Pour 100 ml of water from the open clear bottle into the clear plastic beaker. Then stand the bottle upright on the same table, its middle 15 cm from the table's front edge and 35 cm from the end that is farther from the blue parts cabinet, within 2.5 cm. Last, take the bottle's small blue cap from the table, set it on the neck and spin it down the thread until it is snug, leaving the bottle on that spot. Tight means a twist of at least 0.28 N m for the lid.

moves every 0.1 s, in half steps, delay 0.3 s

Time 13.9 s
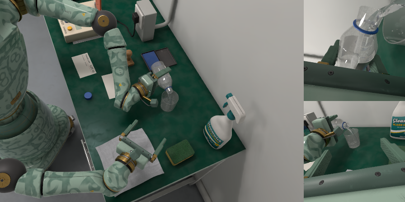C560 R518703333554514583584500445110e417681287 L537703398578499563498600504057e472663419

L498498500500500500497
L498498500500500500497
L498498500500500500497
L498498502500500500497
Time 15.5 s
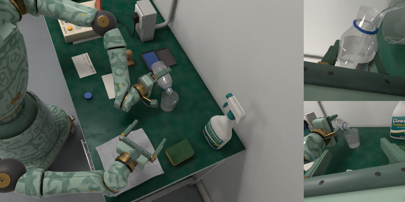C560 R518703333554514583584500445110e417681287 L537703398578498563497600507057e472663419

L498498502500500500497
L498498502500500500497
L498498500500500500497
L500498500500500500497
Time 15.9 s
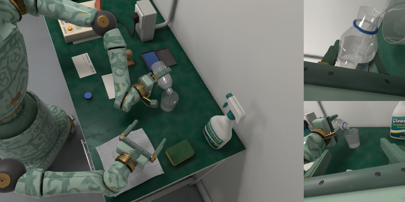C560 R518703333554514583584500445110e417681287 L537703398578498563497600507057e472663419

L500498500500500500497
L498498500500500500497
L498498500500500500497
L498498500500500500497
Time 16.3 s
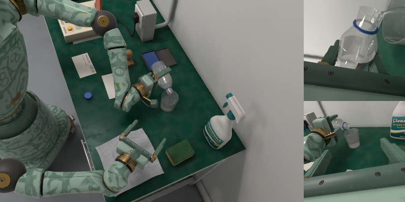C560 R518703333554514583584500445110e417681287 L537703398578498563497600507057e472663419

L498498500500500500497
L498498500500500500497
L500498500500500500497
L500498500500500500497
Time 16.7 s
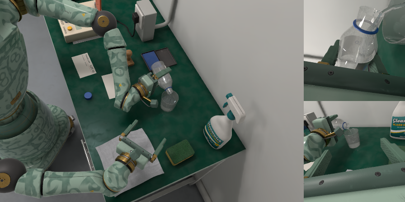C560 R518703333554514583584500445110e417681287 L537703398578498563497600507057e472663419

L498498500500500500497
L498498502500500498497
L498498502498500498497
L498502502492500497497
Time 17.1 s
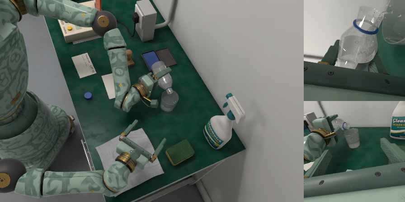C560 R518703333554514583584500445110e417681287 L537703398578498563497600507057e472663419

L498506502481500493497
L496510502471500486497
L496514504463498483497e503500508
L496516504458498481497
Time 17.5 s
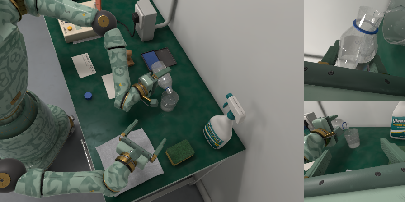C560 R518703333554514583584500445110e417681287 L537704398578500563499600501057e472664420

L498516502456500481497
L498516502454500481497
L496514502454500481497
L496512500456500481497
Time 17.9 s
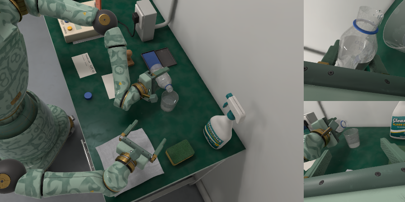C560 R518703333554514583584500445110e417682287 L537707399578507562511596476057e472664421

L494510496457502483497
L483506487459508487497
L468504474459516491497
L453500461462522495500e503484534
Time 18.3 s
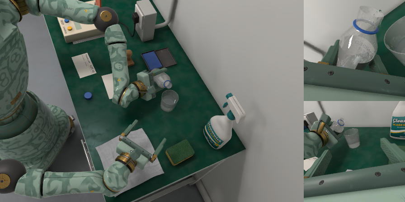C560 R518703333554514583584500445110e417681287 L536710399580516558523581446057e473664426

L442498452464528499500e500484532
L438498447466532499500e500488532
L438496447466534499500e500492528
L436496447466534501500e498496526
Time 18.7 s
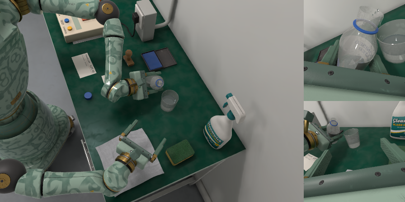C560 R518703333554514583584500445110e417681287 L529711393588526540518559422057e473663433

L434494445466534501500e498496522
L432494445466534499500e497500516
L434496445466532499500e499502514
L434496447466532501500e499504510
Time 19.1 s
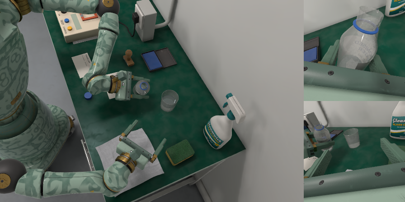C560 R518703333554514583584500445110e417681287 L516711381594532510497537407057e473661439

L434496449468532500500e498508506
L442500454472528498500e498512500
L451512462480520500500e497520490
L464522473488512499500e497526484
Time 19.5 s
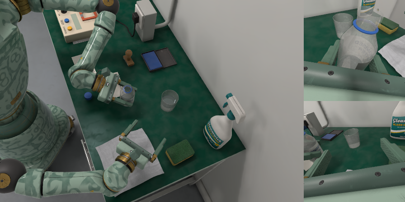C560 R518703333554514583584500445110e417681287 L500710368592530476472510404057e473662442

L473526482e497528482
L483522489e499522486
L490512495500500500500
L496506498
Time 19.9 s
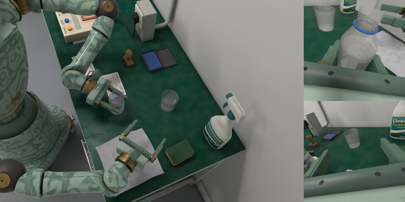C560 R518703333554514583584500445110e417681287 L493713362590526464463500407057e472665440

hold
hold
hold
L498500500
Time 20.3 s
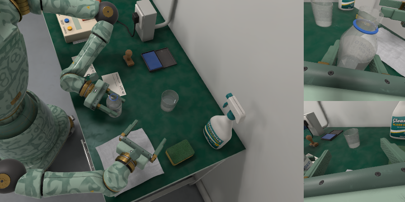C560 R518703333554514583584500445110e417681287 L491716361590526464463500407057e472669438

L498504500
L500508500
L500510502
L498510502
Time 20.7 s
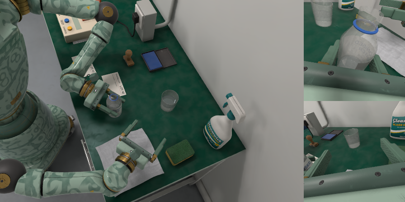C560 R518703333554514583584500445110e417681287 L491716361590526464463500407057e472669438

L498498500
hold
hold
L498498502500500500497
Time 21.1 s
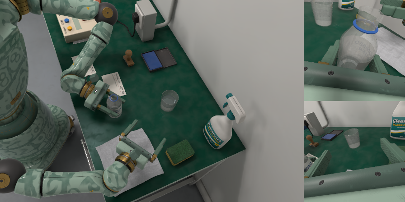C560 R517703333554514583584500445110e417681287 L491717361590525464463500407057e472670438

L498498502500500500497
L500498500500500500497
L500500500500500500523
hold
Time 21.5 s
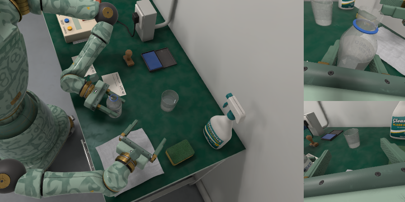C560 R518703333554514583584500445110e417681287 L491717361589526464463500407057e472670438

hold
hold
L498498500
hold
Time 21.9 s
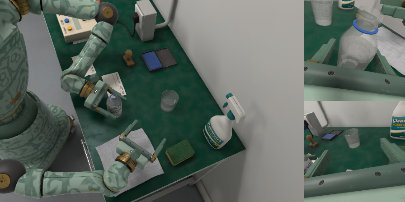C560 R518703333554514583584500445110e417681287 L491717361589526464462500407080e472670438

hold
L490496505
L479492510
L463484515
